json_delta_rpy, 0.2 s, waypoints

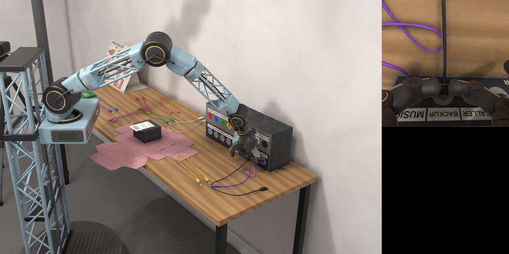R 916 2 49, 27 28 -92, -61 79 6, 9, tips 0 -19 160, 30 94 176, 0 14 162, -30 95 176. Base. Camera 611 -1929 1112, 1 91 -42, 100 -1 0

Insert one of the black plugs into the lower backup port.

{"arm": {"position": {"x": 0.2, "y": 1.0, "z": -0.1}, "rotation": {"roll": -0.2, "pitch": 0.0, "yaw": -0.6}, "grip": 0.08, "thumb": {"thumb_x": 0.0, "thumb_y": -1.0, "thumb_z": 0.0}, "index": {"index_x": 0.0, "index_y": 0.9, "index_z": 0.0}, "middle": {"middle_x": 0.0, "middle_y": 0.5, "middle_z": 0.5}}, "base": {"forward": -0.2, "left": 0.0, "turn_left": 0.0}}
